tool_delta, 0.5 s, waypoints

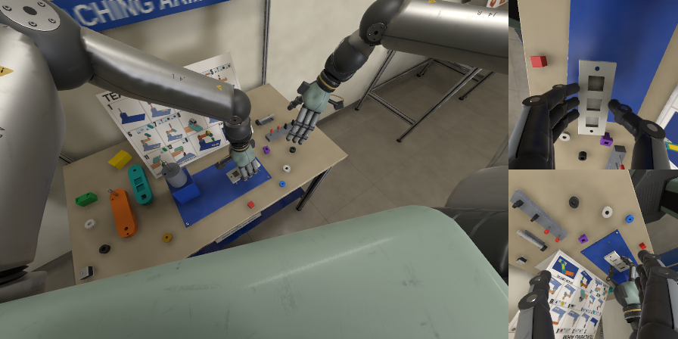R 132 439 444, -41 91 0, 0 0 -100, 126, tips 0 -75 145, 23 74 147, 0 74 147, -23 74 147. L -43 583 344, 1 100 1, -60 -1 80, 42, tips 0 32 144, 23 -28 146, 0 -28 146, -23 -28 146. Base. Camera 1487, 0 86 50, 100 0 0

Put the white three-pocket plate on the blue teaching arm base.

R500500500 L485490536499499510485t500479493i500512497m500512497r500513497 B500500500
